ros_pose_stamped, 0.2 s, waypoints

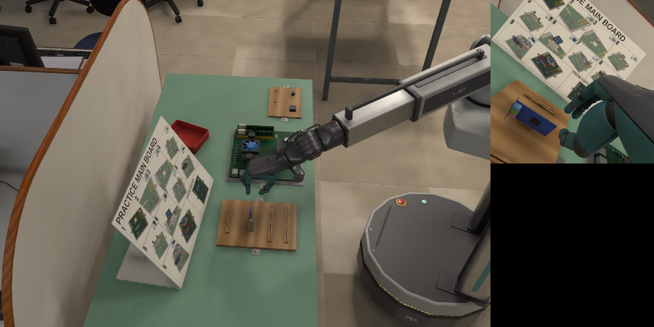R 601 613 108, 16 12 -98, 92 35 19, 25, tips 15 28 122, 23 67 123, 7 67 123, -8 31 78, -18 32 70. Base. Camera 191 1525 1228, 31 -63 -71, -90 -43 0
pose: {position: {x: 0.6014, y: 0.6128, z: 0.1084}, orientation: {x: 0.564, y: 0.820, z: 0.093, w: 0.032}}
gripper: {position: 0.0247}
thumb: {thumb_x: 0.0146, thumb_y: 0.0277, thumb_z: 0.1216}
index: {index_x: 0.0234, index_y: 0.0673, index_z: 0.1230}
middle: {middle_x: 0.0066, middle_y: 0.0674, middle_z: 0.1228}
ring: {ring_x: -0.0084, ring_y: 0.0315, ring_z: 0.0784}
little: {little_x: -0.0180, little_y: 0.0320, little_z: 0.0702}
base: {forward: 0.0000, left: 0.0000, turn_left: 0.000}

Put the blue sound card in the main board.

pose: {position: {x: 0.5985, y: 0.6523, z: 0.0944}, orientation: {x: 0.565, y: 0.823, z: 0.053, w: 0.027}}
thumb: {thumb_x: 0.0146, thumb_y: 0.0271, thumb_z: 0.1213}
index: {index_x: 0.0233, index_y: 0.0675, index_z: 0.1233}
middle: {middle_x: 0.0061, middle_y: 0.0671, middle_z: 0.1229}
ring: {ring_x: -0.0084, ring_y: 0.0314, ring_z: 0.0776}
little: {little_x: -0.0175, little_y: 0.0324, little_z: 0.0703}
